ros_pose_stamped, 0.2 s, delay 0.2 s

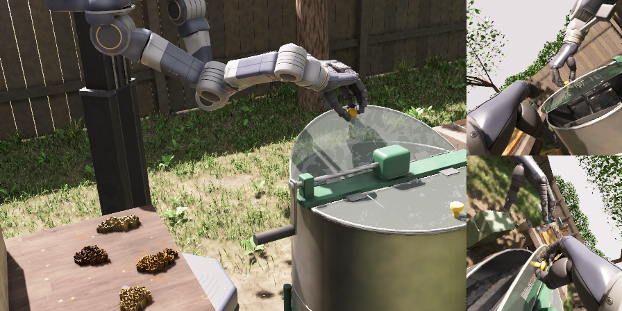R 686 -95 1035, 45 13 -89, 32 90 29, 14, tips 16 31 124, 22 58 125, 4 62 126, -12 55 122, -28 56 109. L 622 39 1037, 58 -42 -70, -57 41 -71, 96, tips 15 12 123, 21 -106 124, 4 -106 125, -13 -107 122, -28 -104 102. Camera 920 -1381 1488, -37 84 -40, 92 38 -6
right_pose: {position: {x: 0.6861, y: -0.0949, z: 1.0350}, orientation: {x: 0.192, y: 0.952, z: 0.108, w: 0.212}}
right_gripper: {position: 0.0136}
right_thumb: {thumb_x: 0.0164, thumb_y: 0.0311, thumb_z: 0.1241}
right_index: {index_x: 0.0223, index_y: 0.0575, index_z: 0.1252}
right_middle: {middle_x: 0.0041, middle_y: 0.0619, middle_z: 0.1255}
right_ring: {ring_x: -0.0125, ring_y: 0.0546, ring_z: 0.1220}
right_little: {little_x: -0.0278, little_y: 0.0562, little_z: 0.1088}
left_pose: {position: {x: 0.6217, y: 0.0394, z: 1.0373}, orientation: {x: -0.419, y: 0.821, z: -0.345, w: 0.175}}
left_gripper: {position: 0.0960}
left_thumb: {thumb_x: 0.0151, thumb_y: 0.0120, thumb_z: 0.1231}
left_index: {index_x: 0.0211, index_y: -0.1057, index_z: 0.1242}
left_middle: {middle_x: 0.0040, middle_y: -0.1062, middle_z: 0.1253}
left_ring: {ring_x: -0.0125, ring_y: -0.1069, ring_z: 0.1215}
left_little: {little_x: -0.0281, little_y: -0.1044, little_z: 0.1022}

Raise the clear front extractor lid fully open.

right_pose: {position: {x: 0.7203, y: -0.1282, z: 1.0722}, orientation: {x: 0.242, y: 0.944, z: 0.188, w: 0.122}}
right_gripper: {position: 0.0002}
right_thumb: {thumb_x: 0.0179, thumb_y: 0.0599, thumb_z: 0.1126}
right_index: {index_x: 0.0202, index_y: 0.0420, index_z: 0.1187}
right_middle: {middle_x: 0.0047, middle_y: 0.0517, middle_z: 0.1212}
right_ring: {ring_x: -0.0125, ring_y: 0.0545, ring_z: 0.1220}
right_little: {little_x: -0.0277, little_y: 0.0566, little_z: 0.1088}
left_pose: {position: {x: 0.6007, y: -0.0424, z: 1.0208}, orientation: {x: -0.395, y: 0.830, z: -0.355, w: 0.170}}
